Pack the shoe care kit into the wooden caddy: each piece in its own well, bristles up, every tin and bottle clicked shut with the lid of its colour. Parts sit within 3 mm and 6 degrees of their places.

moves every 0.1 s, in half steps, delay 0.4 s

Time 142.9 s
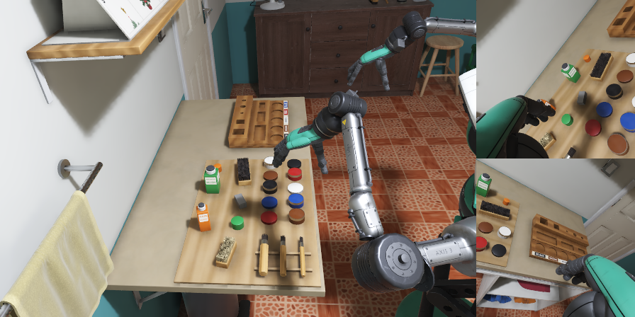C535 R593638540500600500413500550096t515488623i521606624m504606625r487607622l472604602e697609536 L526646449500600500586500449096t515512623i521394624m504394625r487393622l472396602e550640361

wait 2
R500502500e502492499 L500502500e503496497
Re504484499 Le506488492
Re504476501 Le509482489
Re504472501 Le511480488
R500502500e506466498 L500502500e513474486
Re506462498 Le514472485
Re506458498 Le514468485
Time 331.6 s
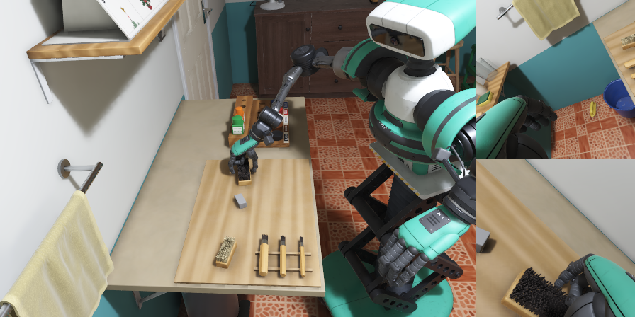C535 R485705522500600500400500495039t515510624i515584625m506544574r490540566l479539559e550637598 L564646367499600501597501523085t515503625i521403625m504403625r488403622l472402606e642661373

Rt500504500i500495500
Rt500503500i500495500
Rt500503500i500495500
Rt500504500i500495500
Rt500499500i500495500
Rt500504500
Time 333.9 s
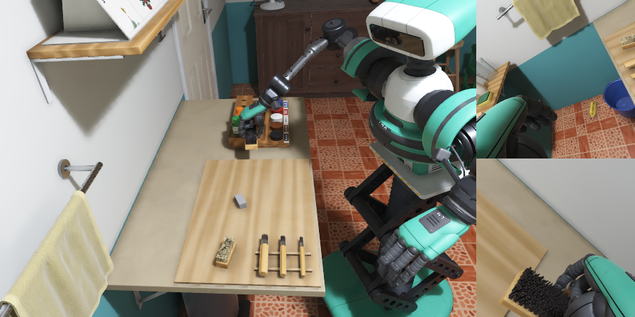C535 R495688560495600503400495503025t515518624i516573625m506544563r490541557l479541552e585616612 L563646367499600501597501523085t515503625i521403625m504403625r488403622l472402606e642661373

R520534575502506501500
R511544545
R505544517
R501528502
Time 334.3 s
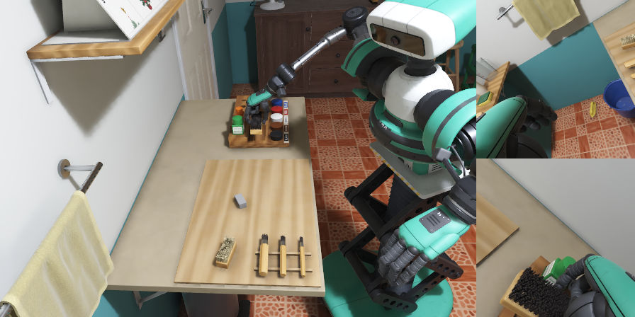C535 R501688582493600504401493507026t515518624i516573625m506545563r490542556l478542551e601608611 L564646367499600501597501523085t515503625i521403625m504403625r488403622l472402606e642661373

R500510500
hold
hold
R499506498500502500500
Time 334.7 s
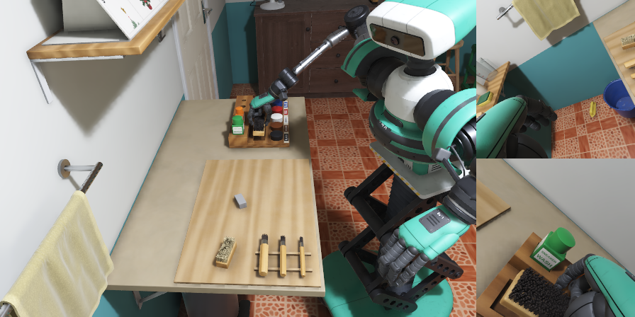C535 R503697588492600505401492508026t515518624i516573625m506545563r490542556l478542551e601609611 L563646367499600501597501523085t515503625i521403625m504403625r488403622l472402606e642661373

R498514499499504498500
R501514498
R505508494
R507504494
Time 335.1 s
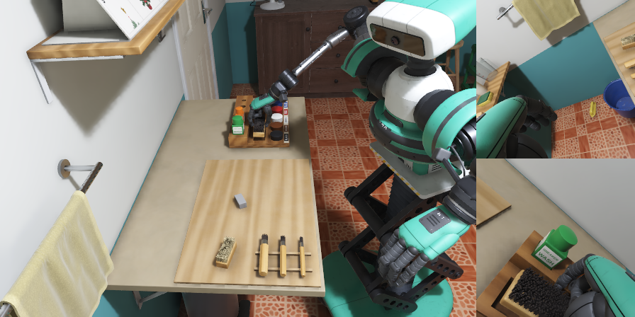C535 R503697588492600505401492509026t515518624i516573625m506545563r490542556l478542551e601610611 L564646367499600501597501523085t515503625i521403625m504403625r488403622l472402606e642661373

R507504494
R503506497498500494500
R498508499495500491500
R496510501495500489500t504522495i502478494r500501500
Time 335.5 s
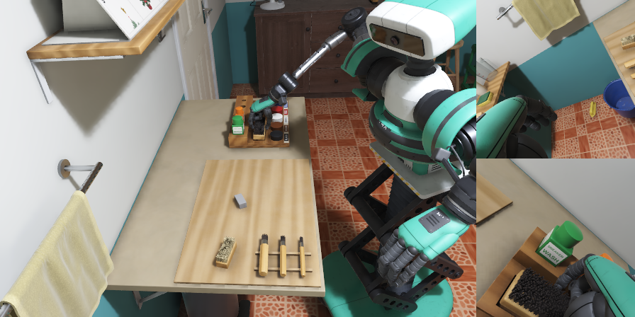C535 R504700587493600505401493510026t515518624i516573625m506545563r490542556l478542551e600611611 L563646367499600501597501523085t515503625i521403625m504403625r488403622l472402606e642661373

R496508501495500491500
R498508501496500495500
R501508502
R501506502
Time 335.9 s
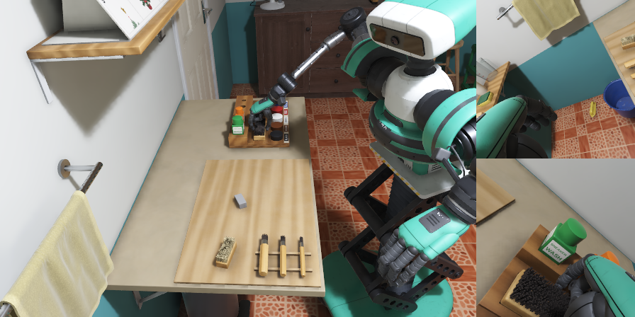C535 R504702587498600502401498511026t515518624i516573625m506545563r490542556l478542551e597611611 L563646367499600500597501523085t515503625i521403625m504403625r488403622l472402606e642661373

hold
hold
R500504500t501511498i501489498
Rt499500500i500499500
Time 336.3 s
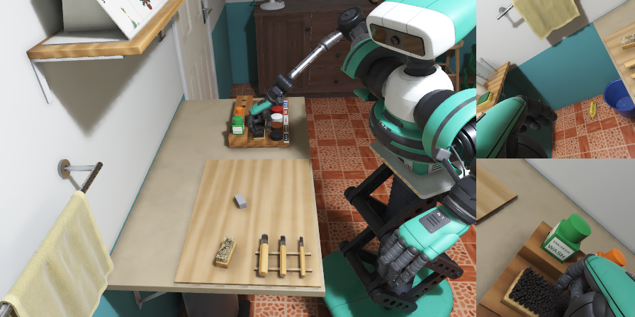C535 R503703587501600501401500510026t516518624i515573625m506545563r490543556l478542551e596611612 L564646367499600501597501523085t515503625i521403625m504403625r488403622l472402606e642661373

R502504499499500498500t500499500i500501500
Rt500499500i500502500
Rt501499500i500503500
Rt501498500i500503500
R500502500t501497500i500505501
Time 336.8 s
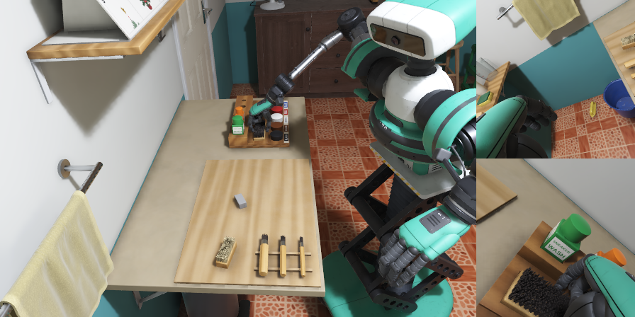C535 R503703587500600501401500510028t515516624i515574625m506545563r490543556l478542551e596611612 L564646367499600501597501523085t515503625i521403625m504403625r488403622l472402606e642661373

R500496500i500506501
R498478501500500500500
R498454499i500504500
R496430495e528484496
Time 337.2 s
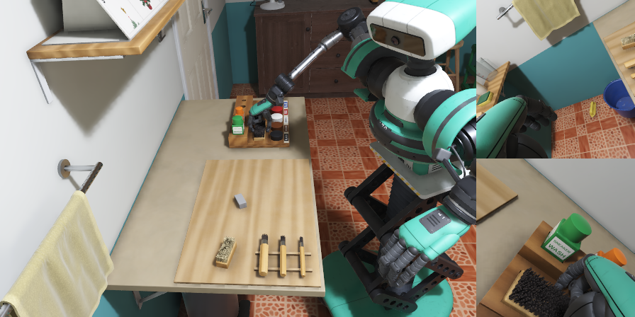C535 R503703587501600501401501510031t516514624i515575625m506545563r490543556l478542551e596611612 L564646367499600501597501523085t515503625i521403625m504403625r488403622l472402606e642661373

R498420486t500501500i500500499m500499504r500498503l500498503
R494428464i500499500m500498507r500497504l500499503
R488446437500500500500t499501500m500498508r500498506l501498506
R481472414500502500500m500500506l500500504
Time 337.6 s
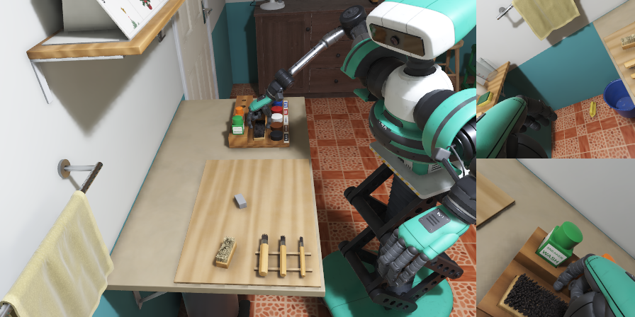C535 R503695587501600501401501510035t516513624i515581626m506545563r490543556l478542551e599608611 L563646367499600501597501523085t515503625i521403625m504403625r488403622l472402606e642661373

R477494402500506500500m500501505l500500503
R478506398500506500500r500500502l500500502
R480510396500504500500r500500502
R480510396500504500500r500500502
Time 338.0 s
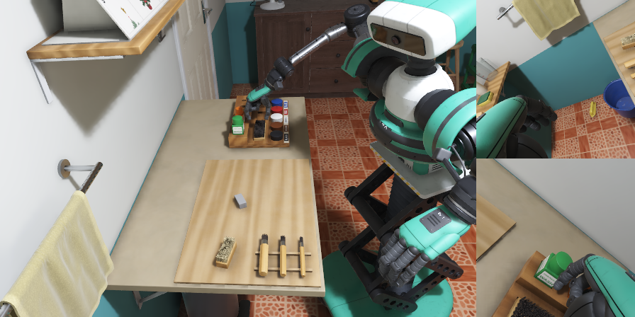C535 R501683575500600501401500511033t515514624i515580626m506543571r490540562l478540556e597609611 L564646367499600501597501523085t515503625i521403625m504403625r488403622l472402606e642661374

R478508396r500500502l500500501
R478508396500504500500r500500502
R478508396
R480510396500504500500l501499501
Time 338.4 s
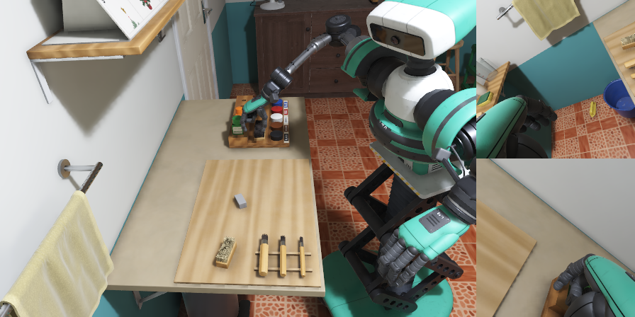C535 R496684553500600501401500515033t515514624i515580626m506544574r490540564l478540558e578618611 L564646367499600501597501523085t515503625i521403625m504403625r488403622l472402606e642661374

R480510396e407552438
R480508396499504502500e412542428
R478508398501504502500
R480508397500504500500
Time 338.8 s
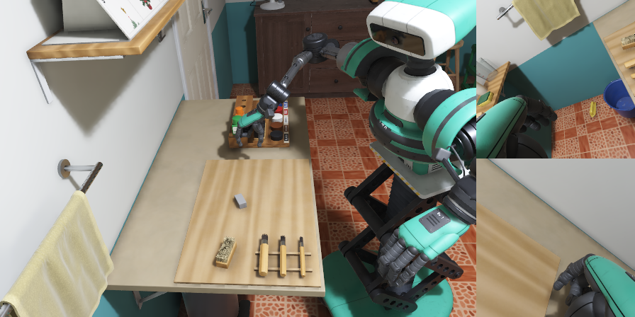C535 R492686530501600501402500518033t515514624i515580626m506544574r490540566l478540559e556632602 L563646367499600500597501523085t515503625i521403625m504403625r488403622l472402606e642661374

R480508396
R480508396500504500500
R480510397e450518400
R480510397499504502500e458512400
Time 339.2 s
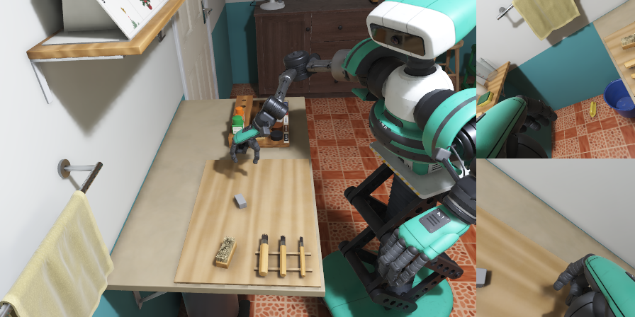C535 R487688508500600501402500520033t515514624i515580626m506544574r490540566l479539560e538641585 L563646367499600500597501523085t515503625i521403625m504403625r488403622l472402606e642661373

R478508396499504502500e466510399
R480508396
R478506396498504501500
R478508398
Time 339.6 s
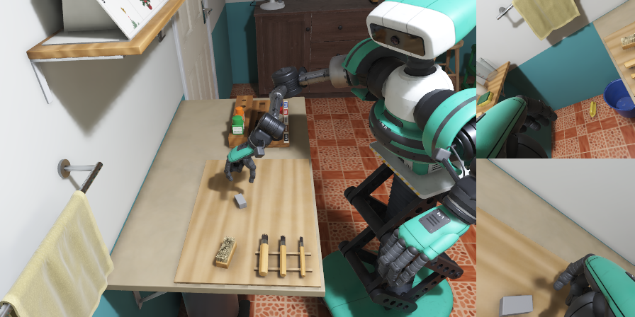C535 R482690486500600501403500523033t515514624i515580626m506544574r490540566l479539560e527645564 L563646367499600500597501523085t515503625i521403625m504403625r488403622l472402606e642661373

R480508397499504502500
R480508397e506490388
R478508398501504502500e516484385
R479510402e524480384
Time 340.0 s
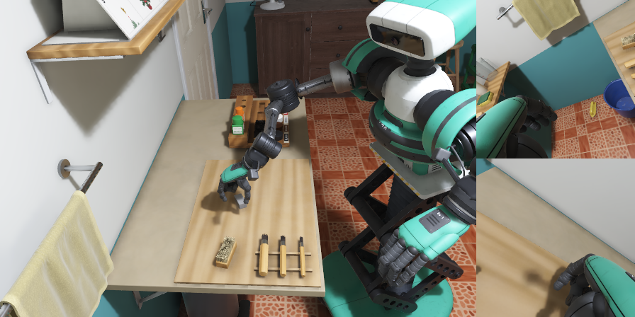C535 R477692461500600501403500526033t515514624i515580626m506544574r490540566l479539560e523647541 L563646367499600500597501523085t515503625i521403625m504403625r488403622l472402606e642661373

R481510408498502501500e530470389
R484506425e533470407
R487502448499502502500
R493502475
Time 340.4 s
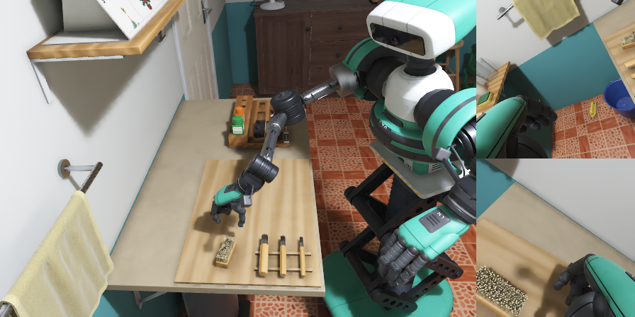C535 R473694440500600502404499528033t515514624i515580626m506544574r490540566l479539560e527644516 L564646367499600501597501523085t515503625i521403625m504403625r488403622l472402606e642661374

R498500492
hold
R498500501498500501500
R498502501t500502500i500498500
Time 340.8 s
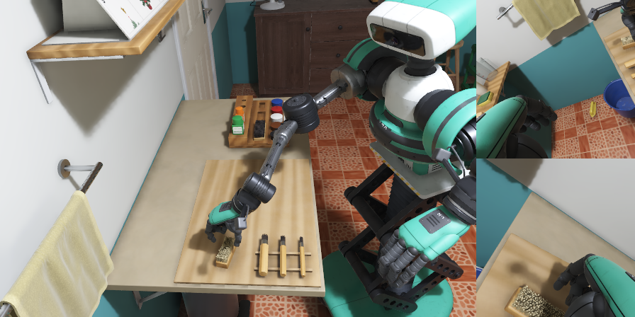C535 R471694430499600502404499530033t515514624i515580626m506544574r490540566l479539560e533639500 L564646366499600501597501523085t515503625i521403625m504403625r488403622l472402606e642661374

R501512502t500506500i500494499r500500499
R501524502t500502500i500498500r499500500
R499530502t500507499i500493499r500500499l500500499
R499530502t500499500i500502500r500500501l500500501
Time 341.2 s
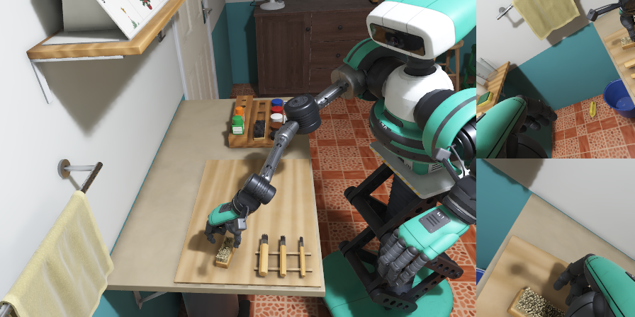C535 R471695430499600501404499530033t515514624i515580626m506544574r490540566l479539560e533639500 L563646367499600501597501523085t515503625i521403625m504403625r488403622l472402606e642661374

R501530502t500498500l500500501
R501526502l500500501
R501514502
R500504500l500500499
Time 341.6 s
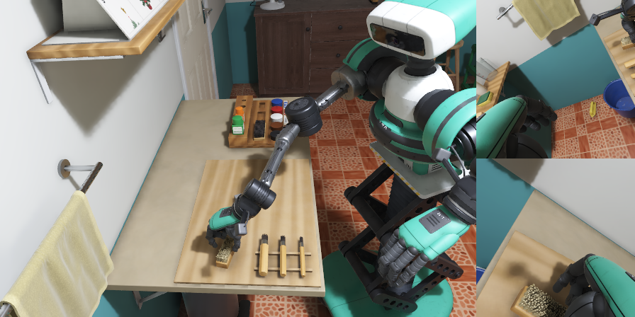C535 R471700431499600501404499530024t515519624i515574625m506544574r490540566l479539559e534642499 L563646367499600501597501523085t515503625i521403625m504403625r488403622l472402606e642661374

Rr500500499
hold
hold
hold
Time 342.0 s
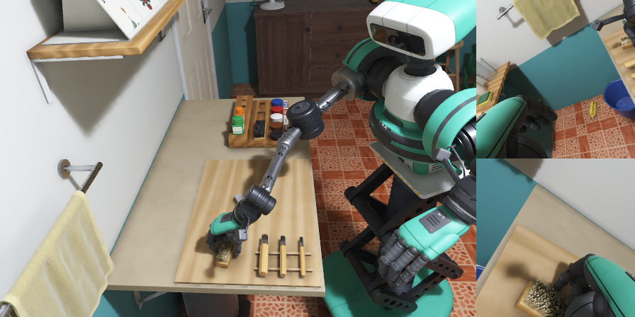C535 R471704431499600501404499530030t515516624i515578625m506544574r490540567l478539560e535643499 L563646367499600501597501523085t515503625i521403625m504403625r488403622l472402606e642661374

hold
R502500499
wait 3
Rt500505500i500495500
hold
hold
Rt500504500i500496500
Ri500496500
Rt500503500i500496500
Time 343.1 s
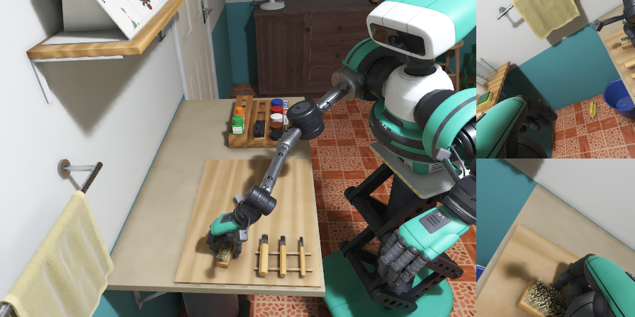C535 R471704431499600501404499530027t515518624i515576625m506544574r490540566l478539559e536643498 L563646367499600501597501523085t515503625i521403625m504403625r488403622l472402606e642661374

Rt500504500i500496500
Rt500504500i500496500
Rt500501500i499500500
Rt501507498i501492498m500500499r500500499l501500499
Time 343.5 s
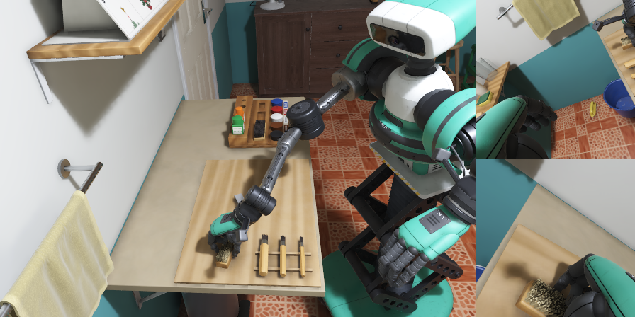C535 R471704431499600501404499529019t515522624i515570625m506544574r490540566l478539559e536643498 L564646367499600501597501523085t515503625i521403625m504403625r488403622l472402606e642661374

Rt501516496i502484496m500500497r500500497l501500497
Rt502521494i503479493
R501488504m500500497r500500497
R502466506t502521494i503480494m500500497r500500497l501500498
R504454526m500500497l501501498
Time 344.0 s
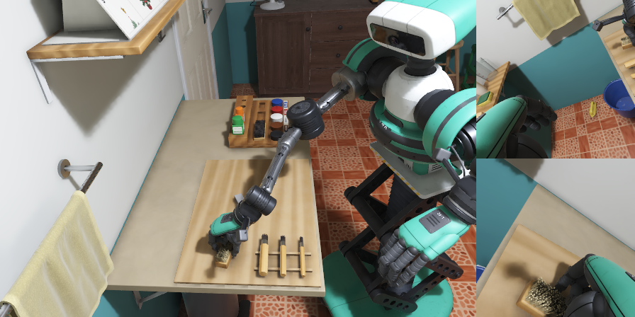C535 R471704431499600501404499529017t515524624i516569625m506544573r490540565l479539558e536643498 L563646367499600501597501523085t515503625i521403625m504403625r488403622l472402606e642661374

R510458562500498500500m500500497r500500497l501501498e449496594
R515468592500496500500m500500497r500500497l500500498e446502622
R519474605500496500500e458504627
R519476607m500500497r500501497l500500498e473502621
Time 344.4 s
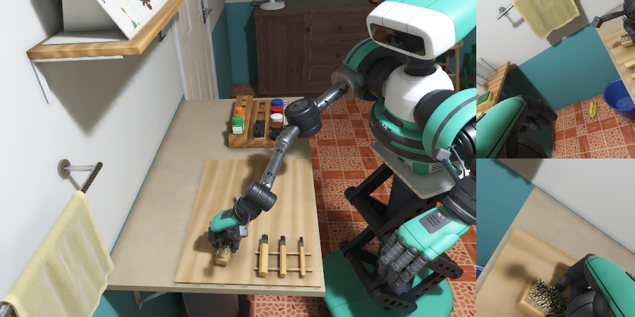C535 R472699433499600501404499529016t515525624i516568625m506544569r490540561l479539555e532642503 L564646366499600501597501523085t515503625i521403625m504403625r488403622l472402606e642661374

R521478606502498499500e484500615
R521476606502496501500e494496612
R521478606m500501498r499501499l500501499e503492610
R519476607502498499500
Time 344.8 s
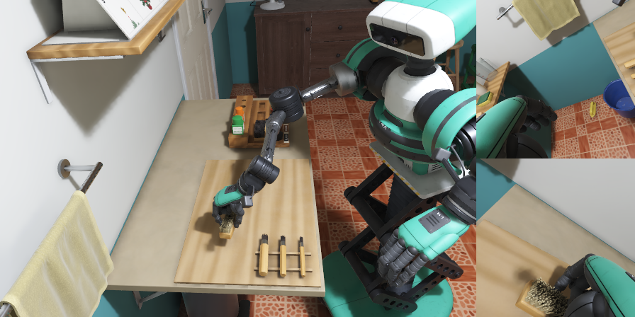C535 R475693453497600500404497527016t515525624i517568625m506544566r490540558l479540553e523643530 L563646367499600501597501523085t515503625i521403625m504403625r488403622l472402606e642661374

R519476607504496499500
R521478606r500502499l500501499
R521480606502498499500
R519484607502496499500e543476604
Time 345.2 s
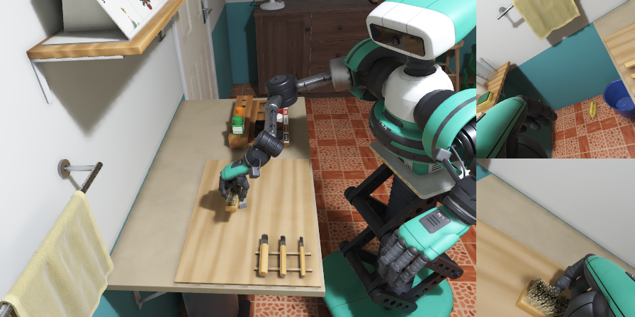C535 R479688475496600501403496525016t515525624i517568625m506545563r490541557l479541552e523641553 L563646367499600501597501523085t515503625i521403625m504403625r488403622l472402606e642661374

R520486609502496499500e553472601
R522486608502496501500e564474596
R521488606e573472591
R521492606502498499500
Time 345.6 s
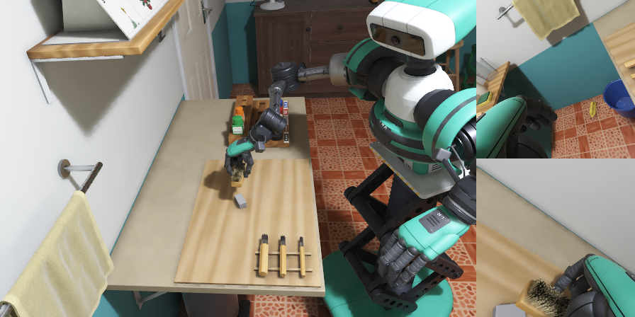C535 R484684498496600502403495522016t515525624i517568625m506545563r490543556l478542551e531638575 L563646367499600501597501523085t515503625i521403625m504403625r488403622l472402606e642661374

R519494607502496499500
R519496607502496501500
R521498606
R521500606501498502500
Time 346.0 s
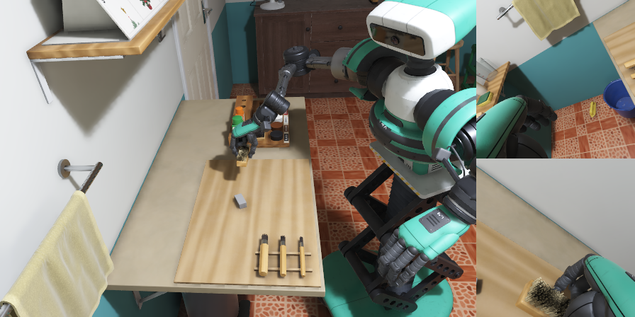C535 R488682521495600503402494520016t515525624i517568625m506545563r490543556l478542551e546632595 L564646367499600501597501523085t515503625i521403625m504403625r488403622l472402606e642661374

R519502607501496502500
R519504607
R521508606502498499500e601464516
R521510606502496501500e596468507
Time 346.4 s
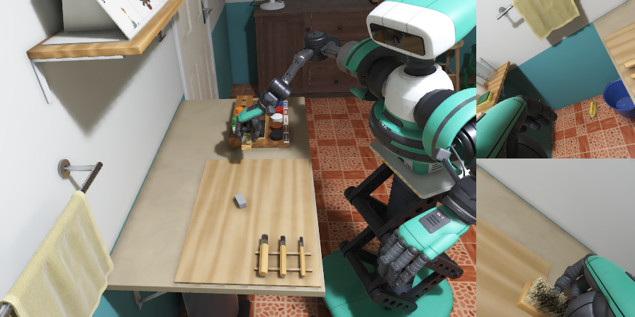C535 R492681543494600504402493518016t515525624i517568625m506545563r490543556l478542551e568624608 L563646367499600501597501523085t515503625i521403625m504403625r488403622l472402606e642661374

R519512607t503520495e585468500
R519512607501498502500e576468494
R521514606501498502500
R521514606501496502500
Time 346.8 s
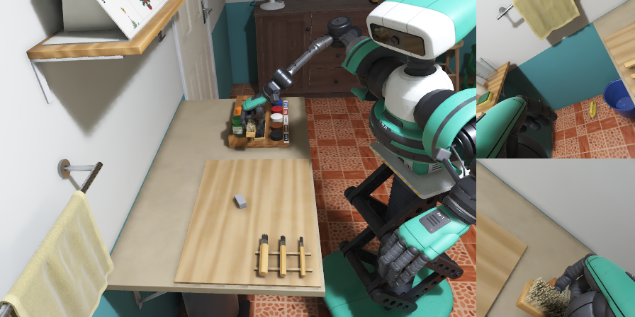C535 R496683566493600504401493515016t515525624i517568625m506545563r490543556l478542551e590616612 L564646367499600501597501523085t515503625i521403625m504403625r488403622l472402606e642661373

R519514607502496501500
R519514605
R519514605501498502500e514472490
R520516603501496502500e502472491
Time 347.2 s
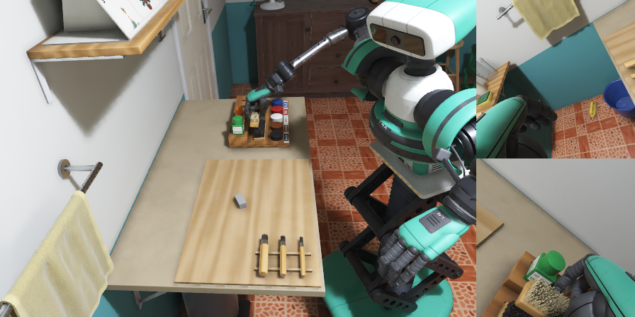C535 R501686589492600504401491513016t516525624i517568625m506545563r490543556l478542551e604609610 L564646367499600501597501523085t515503625i521403625m504403625r488403622l472402606e642661373

R518520597e488470493
R513528573502498501500e477482499
R506538540
R501534512
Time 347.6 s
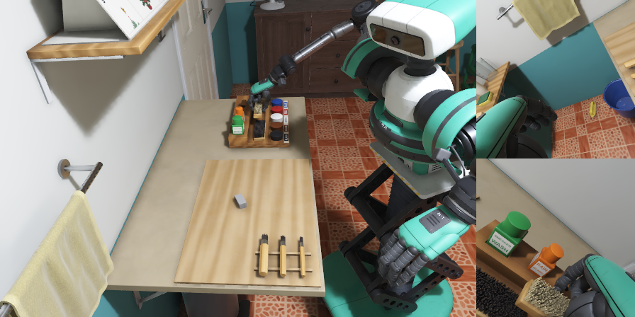C535 R505690611491599505401490510016t516525624i517568625m506545563r490543556l478542551e607602608 L564646367499600501597501523085t515503625i521403625m504403625r488403622l472402606e642661373

hold
R500502500
hold
hold
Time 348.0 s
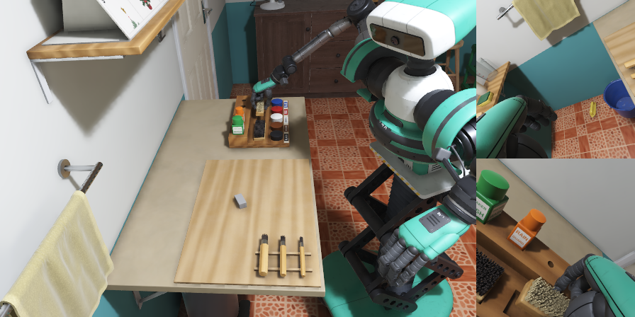C535 R506697621490599506401490509016t516525624i517568625m506545563r490543556l478542551e603601609 L563646367499600501597501523085t515503625i521403625m504403625r488403622l472402606e642661373

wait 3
R498498501
hold
R500500500
hold
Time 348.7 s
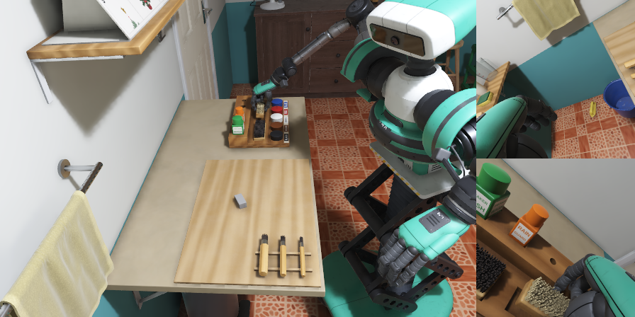C535 R506697621490599506401490509016t516525624i517568625m506545563r490543556l478542551e603602609 L564646367499600501597501523085t515503625i521403625m504403625r488403622l472402606e642661373

hold
R504508499502500499500
R506516498
R505516494502502499500
R505510494
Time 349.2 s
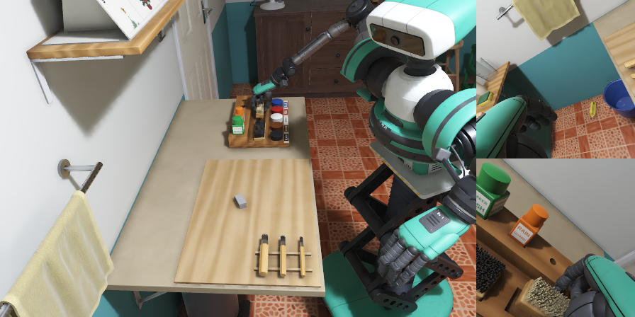C535 R506698621490599506401490509016t516525624i517568625m506545563r490543556l478542551e602602609 L564646367499600501597501523085t515503625i521403625m504403625r488403622l472402606e642661373

R506506492
R507504494499500498500
R501504498498500492500
R498506501494500487500
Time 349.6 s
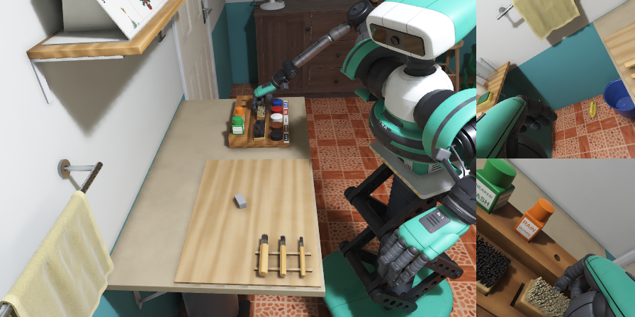C535 R507700621491599507401490510016t516525624i517568625m506545563r490543556l478542551e604606610 L563646367499600501597501523085t515503625i521403625m504403625r488403622l472402606e642661373

R497510503492500486500
R497510503492500486500
R497510503
R499510502
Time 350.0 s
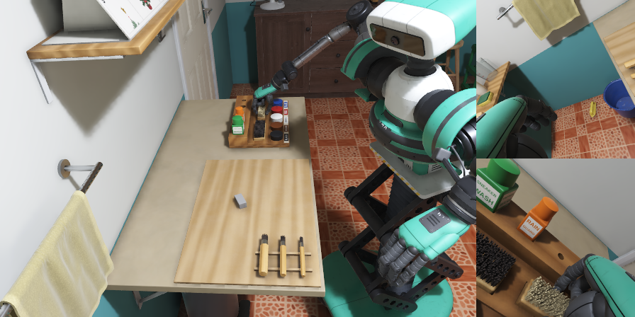C535 R508702620497600504401496510016t516526624i516569625m506545563r490543556l478542551e601603609 L563646367499600501597501523085t515503625i521403625m504403625r488403622l472402606e642661373

hold
R501506502
hold
hold
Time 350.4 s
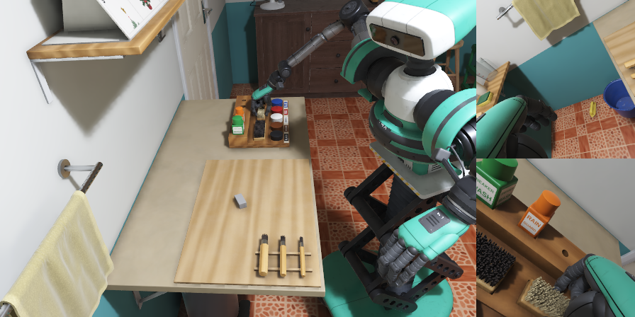C535 R507703620501600502400501510016t516525624i517568625m506545563r490543556l478542551e597603610 L564646367499600501597501523085t515503625i521403625m504403625r488403622l472402606e642661373

R501508502t502516496i501485496
Rt501505499i500495499
R501508502499500498500t500499500i500501500
Rt500499500i500502500
Rt500499500i500503500
Rt500498500i500503500
R501506502t500494500i500506501m500500502r500499501l500499501
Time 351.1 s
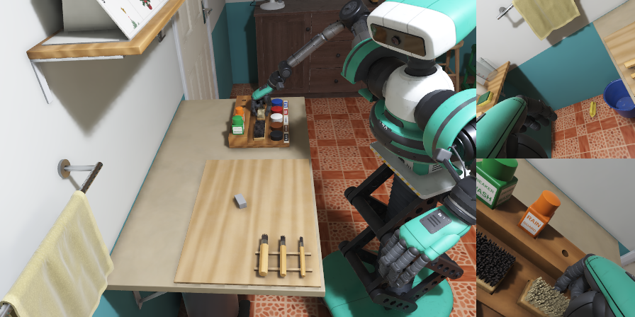C535 R507703620501600502400501510017t516524624i516568625m506545563r490543556l478542551e597603610 L564646366499600501597501523085t515503625i521403625m504403625r488403622l472402606e642661373

R501500502t499494500i499507501m500499506r500499502
R502480499t499494500i499509501r500498506l500499504
R501456496501500502500t499498500i498508500m500500506r500499504l501499504
R499434488t499500500i499501500m500500506r500497505l501499506
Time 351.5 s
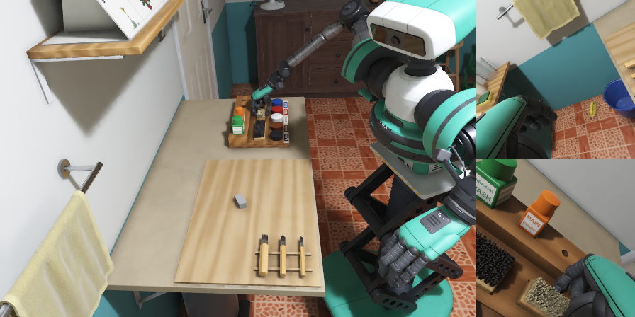C535 R507703621501600501401501510019t516523624i517570625m506545563r490543556l478542551e597603610 L564646367499600501597501523085t515503625i521403625m504403625r488403622l472402606e642661373

R496426472i499498500r500498504
R489440443500494500500t500501500i500497500m500500503l500499504
R483460415500490500500l500500502
R481474401499490498500m500500501r500501501
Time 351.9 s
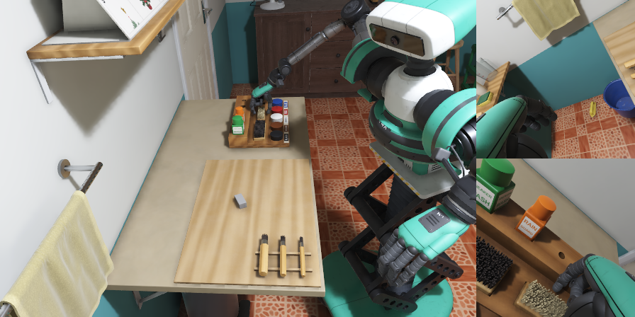C535 R507697620501600502400501510029t515517624i515578625m506544570r490541561l478540555e601600609 L563646367499600500597501523085t515503625i521403625m504403625r488403622l472402606e642661373

R480480397498490499500r500501501
R482484397498490501500r500501501
R482484397498490501500
R482486397500490500500r500500501
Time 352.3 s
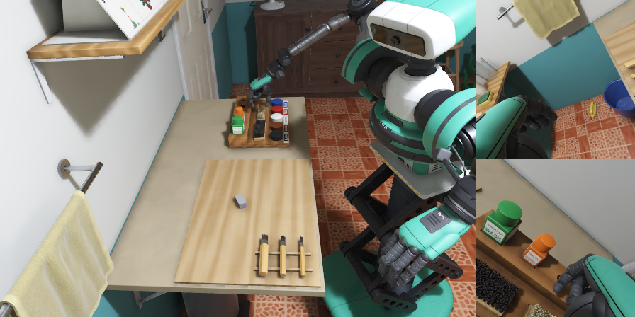C535 R505686607500600502400500506027t515518624i515576625m506544573r490539564l478539559e602595606 L564646367499600500597501523085t515503625i521403625m504403625r488403622l472402606e642661373

R482488397500490500500
R480492396498490501500
R480494396498490501500
R482500397500490500500
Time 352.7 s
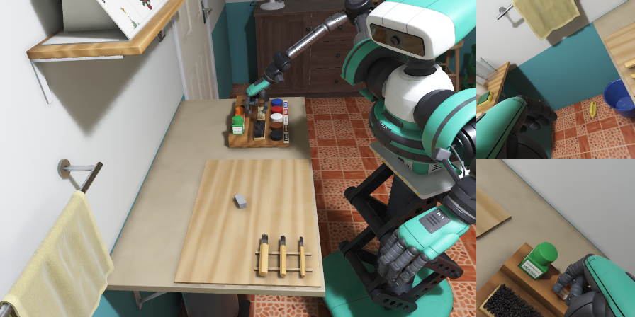C535 R501682585500600501400500499027t515518624i515576625m506544574r490540565l478539559e597597608 L564646367499600501597501523085t515503625i521403625m504403625r488403622l472402606e642661373

R482504397500490500500
R480508397498490501500
R480512397498490501500
R480516397500490500500
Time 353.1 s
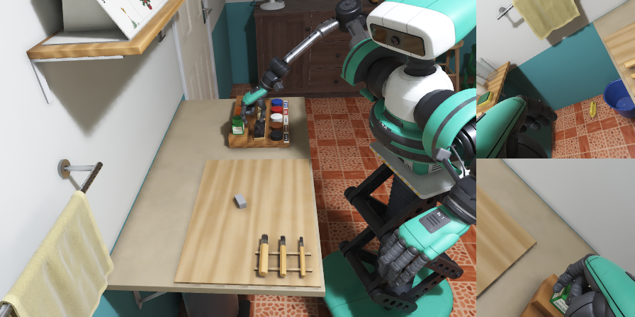C535 R496680563500600501400500491027t515518624i515576625m506544574r490540566l478539559e586606610 L564646367499600501597501523085t515503625i521403625m504403625r488403622l472402606e642661373

R481520399500490500500
R483526401500490500500
R483528401498490501500e426580449
R481530401498490501500
